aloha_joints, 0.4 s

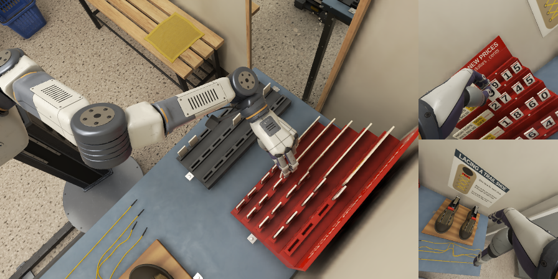R joints 125 18 -83 94 -91 96 -104, 498 6 506, 0 0 -100, 100 0 0, 96, tips 15 -12 123, 21 106 124, 4 106 125, -13 107 122, -28 104 102. L joints 103 17 112 81 -43 -79 -110, 571 631 235, 42 1 -91, -91 -4 -42, 0, tips 20 -61 115, 23 -75 128, 4 -69 129, -9 -33 67, -20 -33 62. Torso joints 722. Base. Camera 713 439 990, -37 10 -92, 55 82 -13
[1.794, 0.292, 1.956, 1.413, -0.758, -1.377, -1.915, 0.00, 0.020, -0.061, 0.115, 0.023, -0.075, 0.128, 0.004, -0.069, 0.129, -0.009, -0.033, 0.067, -0.020, -0.033, 0.062, 2.187, 0.318, -1.450, 1.645, -1.590, 1.684, -1.817, 1.00, 0.015, -0.012, 0.123, 0.021, 0.106, 0.124, 0.004, 0.106, 0.125, -0.013, 0.107, 0.122, -0.028, 0.104, 0.102, 0.722, 0.000, 0.000, 0.000]

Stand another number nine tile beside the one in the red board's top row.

[1.753, 0.342, 1.951, 1.035, -0.803, -1.155, -1.677, 0.00, 0.020, -0.065, 0.112, 0.023, -0.072, 0.128, 0.004, -0.066, 0.128, -0.010, -0.033, 0.067, -0.019, -0.034, 0.063, 2.187, 0.318, -1.450, 1.644, -1.590, 1.684, -1.818, 1.00, 0.015, -0.012, 0.123, 0.021, 0.106, 0.124, 0.004, 0.106, 0.125, -0.013, 0.107, 0.122, -0.028, 0.104, 0.102, 0.722, 0.000, 0.000, 0.000]
